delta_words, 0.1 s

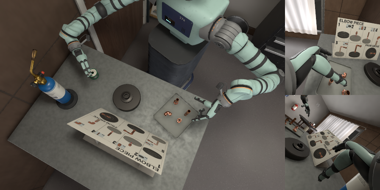R -282 814 411, 24 82 -52, 33 -57 -75, 81, tips 13 -10 103, 18 89 104, 3 90 105. L 229 776 195, -72 64 27, 15 -23 96, 61, tips 13 10 103, 13 -89 104, 5 -37 63. Base. Camera 979, -1 95 32, 100 1 0

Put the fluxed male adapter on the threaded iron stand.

R right 0 tipaway 0t500500500i500500500m500500500 L left 35 down 15 away 12 tipaway 1 cw 4 tipright 7 open 1t500500500i500500500m500500500 B500500500
